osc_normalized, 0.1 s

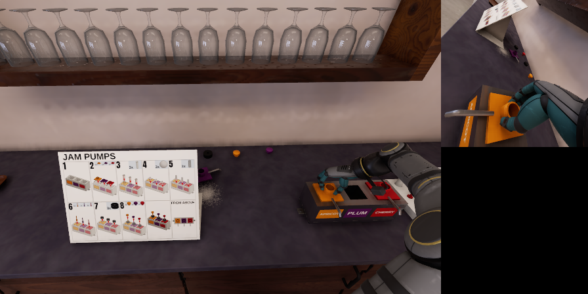R 451 -224 128, 1 -1 -100, 62 78 0, 26, tips 14 18 104, 18 56 106, 4 57 105. Base. Camera 25 155 662, 78 -3 -63, -4 -100 0

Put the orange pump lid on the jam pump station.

[0.000, -0.002, -0.024, 0.000, 0.000, 0.000, 0.73, 0.000, 0.000, 0.000, 0.000, 0.000, 0.000, 0.000, 0.000, 0.000, 0.000, 0.000, 0.000]
